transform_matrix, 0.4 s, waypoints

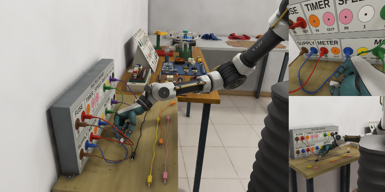R 526 -412 24, 40 58 -71, 82 -57 0, 12, tips 15 28 124, 15 66 126, 7 43 74, -10 40 66, -22 39 60. Base. Camera 752 303 532, -37 -83 -42, -91 41 0
matrix: 0.400 0.823 0.403 0.526 0.581 -0.568 0.583 -0.412 0.708 0.001 -0.706 0.024; gripper: 0.012; thumb: 0.015 0.028 0.124; index: 0.015 0.066 0.126; middle: 0.007 0.043 0.074; ring: -0.010 0.040 0.066; little: -0.022 0.039 0.060
base: 0.000 0.000 0.000

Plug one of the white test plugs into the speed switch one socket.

matrix: 0.400 0.823 0.404 0.528 0.581 -0.569 0.582 -0.412 0.708 0.002 -0.706 0.010; index: 0.015 0.066 0.125; middle: 0.006 0.043 0.074
